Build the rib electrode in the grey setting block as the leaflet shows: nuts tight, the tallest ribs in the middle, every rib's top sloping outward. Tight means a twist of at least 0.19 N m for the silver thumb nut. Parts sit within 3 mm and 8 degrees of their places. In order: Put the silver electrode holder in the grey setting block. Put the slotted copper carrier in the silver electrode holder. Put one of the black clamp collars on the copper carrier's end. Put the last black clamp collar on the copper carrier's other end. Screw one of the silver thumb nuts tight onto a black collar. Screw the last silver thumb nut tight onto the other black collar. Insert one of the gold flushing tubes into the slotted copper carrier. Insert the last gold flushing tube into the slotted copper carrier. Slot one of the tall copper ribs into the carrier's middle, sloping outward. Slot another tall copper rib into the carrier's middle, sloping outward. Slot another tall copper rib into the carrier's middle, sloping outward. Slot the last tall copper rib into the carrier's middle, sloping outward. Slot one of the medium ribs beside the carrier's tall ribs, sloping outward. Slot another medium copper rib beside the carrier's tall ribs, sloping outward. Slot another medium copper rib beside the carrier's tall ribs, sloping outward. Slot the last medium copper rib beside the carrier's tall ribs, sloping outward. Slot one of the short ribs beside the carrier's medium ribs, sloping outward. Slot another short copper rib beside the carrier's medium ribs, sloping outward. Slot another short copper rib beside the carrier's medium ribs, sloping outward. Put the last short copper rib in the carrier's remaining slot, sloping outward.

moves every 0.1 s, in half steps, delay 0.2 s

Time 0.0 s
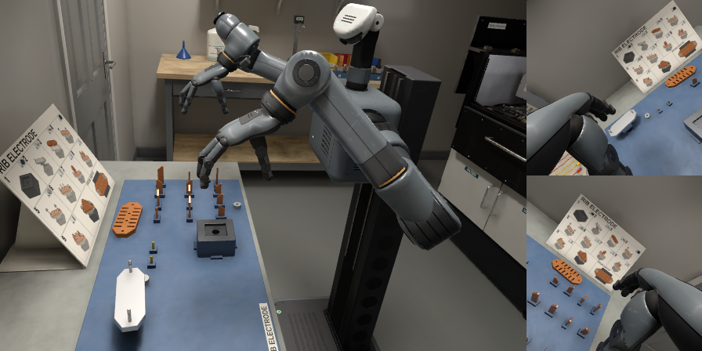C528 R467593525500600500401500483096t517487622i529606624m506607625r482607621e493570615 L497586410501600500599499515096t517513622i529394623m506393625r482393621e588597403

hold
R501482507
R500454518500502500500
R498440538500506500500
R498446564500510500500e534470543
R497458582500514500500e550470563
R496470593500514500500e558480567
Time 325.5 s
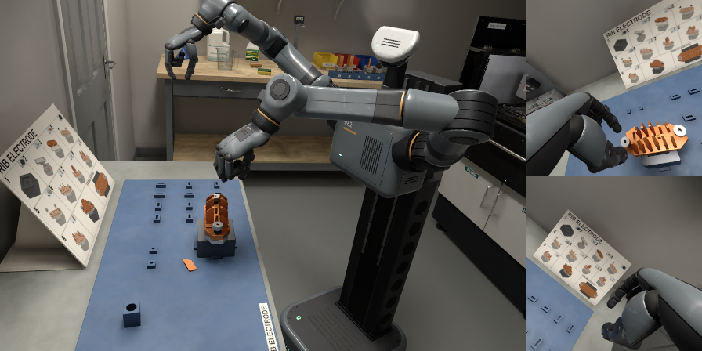C528 R448571530500600500403500477012t517527623i525566625m506544575r487540566e515556611 L494606447502599514588491546012t517473624i525434625m506456575r487460567e604554428

B505500489
B514500471
R495502502 L495502502 B522499453
R489506503 B525499444
B524499447
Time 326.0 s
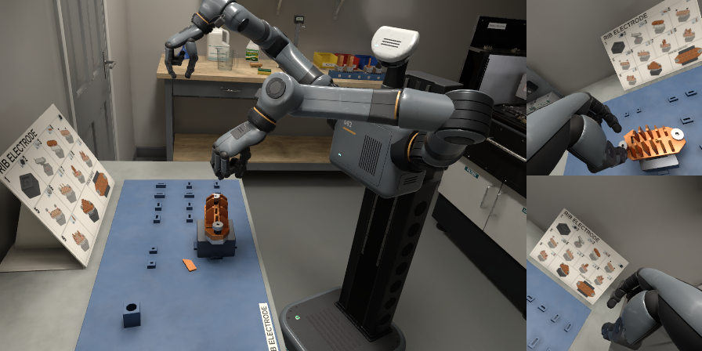C528 R446570536500600500402500482012t517527623i525566625m506544575r487540566e515556615 L487606451502599514591492542012t517473624i525434625m506456575r487460567e591554426

B519499460
B510500479
hold
R508494493 L510496494
L505498496
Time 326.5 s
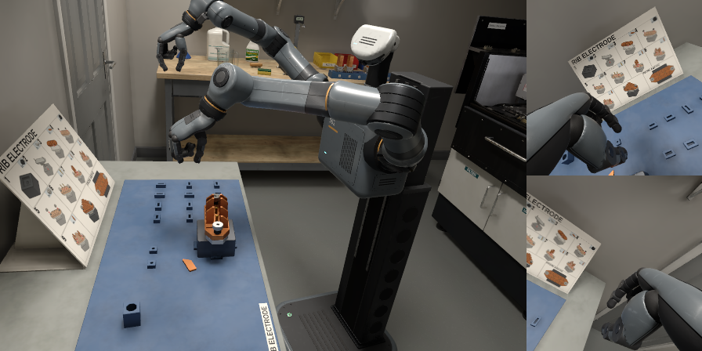C528 R436571558501600499400501496012t517527623i525566625m506544575r487540566e518556623 L465607468506599513596491528012t517473624i525434625m506456575r487460567e569554426

hold
R496504503
hold
hold
hold
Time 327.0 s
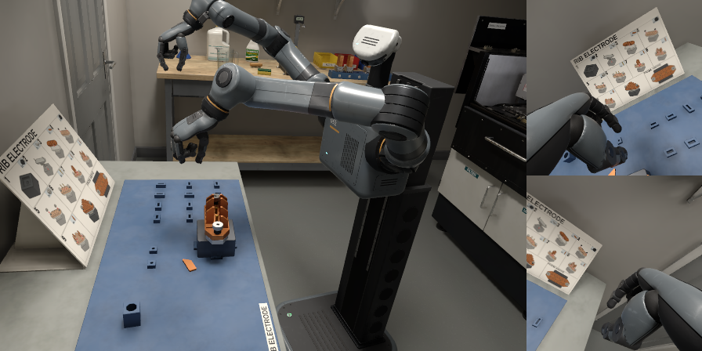C528 R437571556500600500400500495012t517527623i525566625m506544575r487540566e518556623 L466606466505599513595491529012t517473624i525434625m506456575r487460567e571554426

hold
hold
Lt508497500i501492501m500500502
Lt533482495i502474500m500497521r500501510
Lt549463482i505446489m500462548r500485539
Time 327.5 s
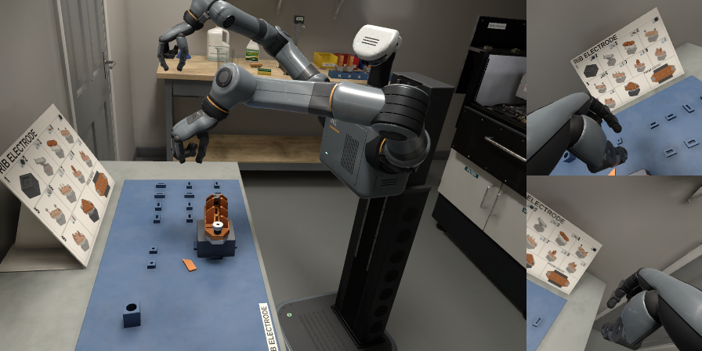C528 R437571556500600500400500495012t517527623i525566625m506544575r487540566e518556623 L466606466505599513595491529012t517473624i525434625m506456575r487460567e571554426

Lt543447466i506440478m500409536r496440551
Lt514442457i505454476m500401507r491399521
Lt492457467i503478484r492414495
Lt491480483i501492493m500475484
Lt493494497i500504504m500497498r499490491
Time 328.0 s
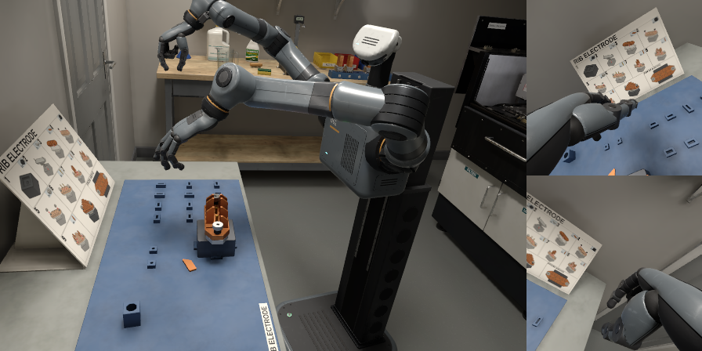C528 R437570556500600500400500496012t517527623i525566625m506544575r487540566e518556623 L466606466505599513595491529031t572412585i532365605m506365616r481383617e570554426

Lt497509507i497529520m500524514r501513508
Lt490523512i493561527m500577511r506558516
Lt479537510i492580516m500593479r508591489
Lt467545499i494559504m500572454r506580458
Lt473534495m500530458r503541454
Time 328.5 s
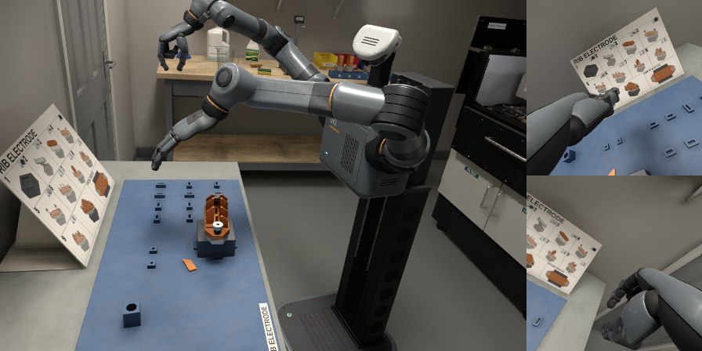C528 R437570556500600500400500496012t517527623i525566625m506544575r487540566e518556623 L466606466505599513595491528000t553420587i527417629m506426618r484419617e570554426

Lt482520494
Lt489509493i500501500m500502493r500502492
Lt492505495r500500494
L503502490500512504500t492503495i500495502m500500499
L506506476502530510500t492503496i500495502
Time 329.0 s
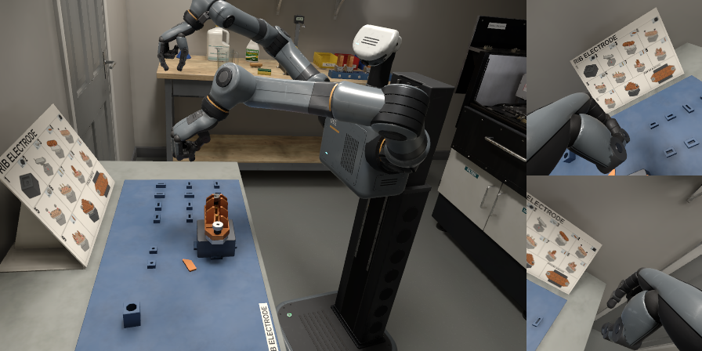C528 R437570556500600500400500496012t517527623i525566625m506544575r487540566e518556623 L467606466505599513595491528000t534453586i523460621m506456576r487460571e571554426

L511520463504542514500t492503495
L512538456505550516500t492504496i501492503
L511550454507552517500t493504495i501491504
L510552455509552516500i501491504
L510552455510552515500t498500497
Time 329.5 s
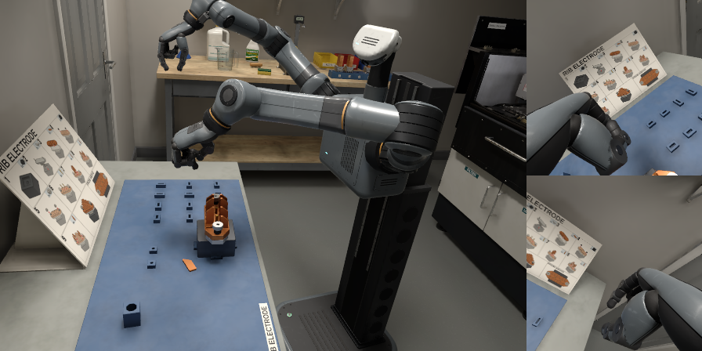C528 R437570556500600500400500496012t517527623i525566625m506544575r487540566e518556623 L468612458499599515600502495000t530457584i523457622m506456575r487460567e579563417

L511552454510554515500t497500498i500498501
L509552453513554514500t497499499
L508554455515554510500
L506566458514550507500i500501500e461560497
L505578464514546507500e455564503
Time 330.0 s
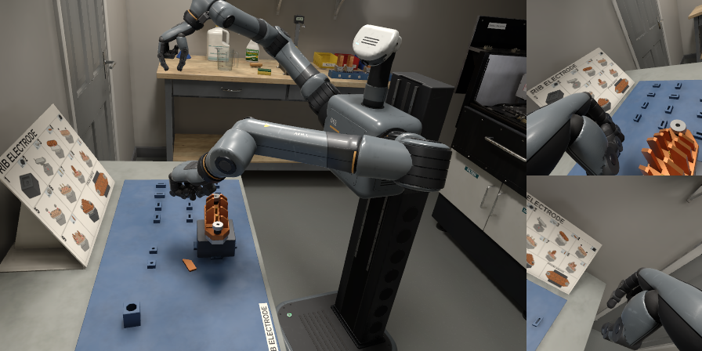C528 R437570556500600500400500496012t517527623i525566625m506544575r487540566e518556623 L471627445497596529582519446000t524457581i524452624m506456575r487460567e579579411

L505584473511534506500t499499499i500501500e460572504
L505584482506522501500e470572505
L505576491503512499500e479556505
L502564496t500499500e489540503
L500540500
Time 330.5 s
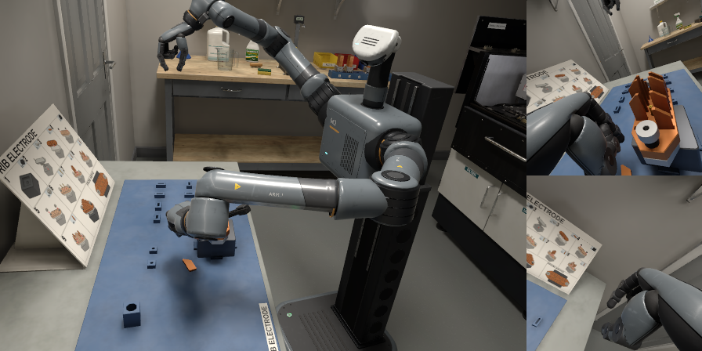C528 R437570556500600500400500496012t517527623i525566625m506544575r487540566e518556623 L472647439503592538564528428000t523457581i523453624m506456575r487460567e570596412

hold
hold
hold
L501502498
L502506496
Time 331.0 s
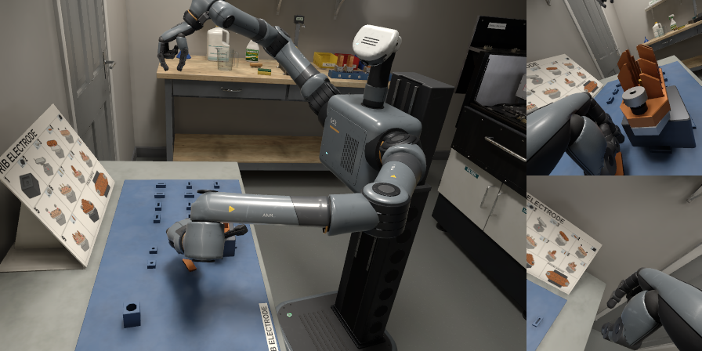C528 R437570556500600500400500496012t517527623i525566625m506544575r487540566e518556623 L472654439503592538563528427000t523456581i523453624m506456575r487460567e569599412

L505508496
L505508496
L503508495
L503510495
L504512497
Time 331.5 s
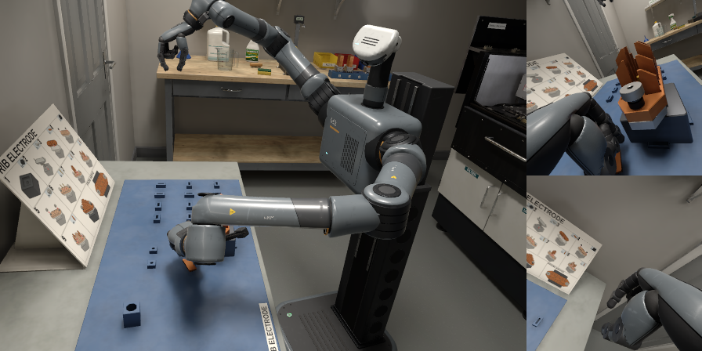C528 R437570556500600500400500496012t517527623i525566625m506544575r487540566e518556623 L473655438503593538563528428000t523456581i523453624m506456575r487460567e570600412

L503512499
L500510500
L500510500
L500510500
L496508498
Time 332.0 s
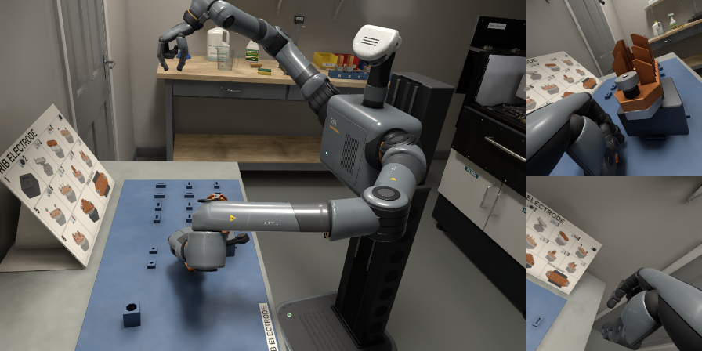C528 R437570556500600500400500496012t517527623i525566625m506544575r487540566e518556623 L474658438503593538563528427000t523456581i523453624m506456575r487460567e570602412

L493506496
L490502497
L490500497
L488500496
L488500496
